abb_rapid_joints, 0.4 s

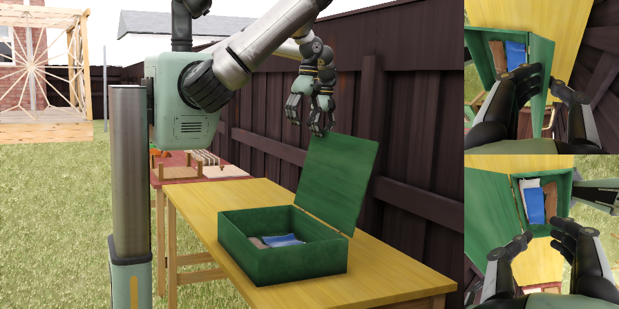R joints 136 16 -112 106 -69 44 -1, 447 -43 492, -8 0 -100, -100 0 8, 28, tips 0 -24 145, 23 22 146, 0 22 146, -23 22 146. L joints 122 11 -135 67 -70 45 -39, 643 166 420, -5 1 -100, 100 1 -5, 5, tips 0 14 144, 23 -8 146, 0 -8 146, -23 -8 146. Torso joints 912. Base. Camera -236 -1306 634, 32 93 -18, 94 -33 1
T_ROB_R: MoveAbsJ [135.5,15.9,-112.2,106.3,-69.2,44.0,-0.7], vmax, fine, tool0;
T_ROB_R: g_MoveTo 28.4;
T_ROB_R: Set_thumb [0.0,-23.8,145.0];
T_ROB_R: Set_index [23.0,21.9,146.3];
T_ROB_R: Set_middle [0.0,22.3,146.3];
T_ROB_R: Set_ring [-23.0,22.0,146.4];
T_ROB_L: MoveAbsJ [121.9,10.6,-134.5,67.3,-69.8,45.0,-38.5], vmax, fine, tool0;
T_ROB_L: g_MoveTo 4.5;
T_ROB_L: Set_thumb [0.0,14.3,144.2];
T_ROB_L: Set_index [23.0,-7.8,146.4];
T_ROB_L: Set_middle [0.0,-7.9,145.9];
T_ROB_L: Set_ring [-23.0,-7.8,146.1];
Set_torso [912.1];
Set_base [0.0,0.0,0.0];

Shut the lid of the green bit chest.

T_ROB_R: MoveAbsJ [135.6,15.9,-112.2,106.3,-69.2,44.0,-0.8], vmax, fine, tool0;
T_ROB_R: g_MoveTo 28.6;
T_ROB_R: Set_thumb [0.0,-23.2,145.2];
T_ROB_R: Set_index [23.0,21.5,146.2];
T_ROB_R: Set_middle [0.0,21.8,146.7];
T_ROB_R: Set_ring [-23.0,21.8,146.4];
T_ROB_L: MoveAbsJ [124.6,16.3,-130.1,78.1,-69.7,39.0,-33.1], vmax, fine, tool0;
T_ROB_L: g_MoveTo 0.0;
T_ROB_L: Set_thumb [0.0,-2.2,136.2];
T_ROB_L: Set_index [23.0,2.3,141.7];
T_ROB_L: Set_middle [0.0,0.4,142.5];
T_ROB_L: Set_ring [-23.0,1.5,142.4];
Set_base [0.1,0.0,0.0];
